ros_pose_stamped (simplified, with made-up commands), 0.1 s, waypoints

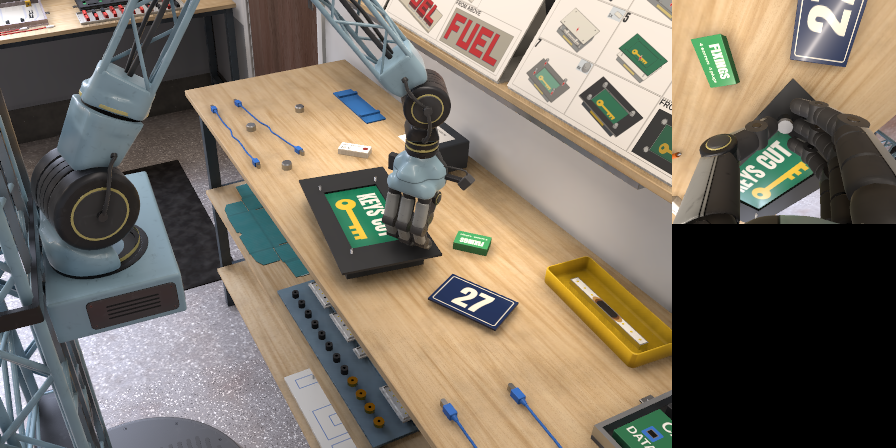R 636 -45 80, 0 1 -100, -82 -57 0, 20, tips 0 -20 175, 30 16 177, 0 23 179, -30 16 177. Camera 99 -1019 869, 29 77 -57, 93 -37 -2
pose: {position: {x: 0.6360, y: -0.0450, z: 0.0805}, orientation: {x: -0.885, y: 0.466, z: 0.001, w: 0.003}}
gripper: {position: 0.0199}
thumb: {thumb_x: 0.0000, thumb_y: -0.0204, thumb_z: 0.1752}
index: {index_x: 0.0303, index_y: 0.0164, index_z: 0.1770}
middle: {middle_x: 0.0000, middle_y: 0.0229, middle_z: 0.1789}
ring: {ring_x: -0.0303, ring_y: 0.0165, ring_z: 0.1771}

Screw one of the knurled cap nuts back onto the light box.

pose: {position: {x: 0.6352, y: -0.0435, z: 0.0794}, orientation: {x: -0.850, y: 0.526, z: 0.001, w: 0.003}}
gripper: {position: 0.0044}
thumb: {thumb_x: 0.0000, thumb_y: -0.0155, thumb_z: 0.1743}
index: {index_x: 0.0303, index_y: 0.0159, index_z: 0.1770}
middle: {middle_x: 0.0000, middle_y: 0.0155, middle_z: 0.1769}
ring: {ring_x: -0.0303, ring_y: 0.0160, ring_z: 0.1771}
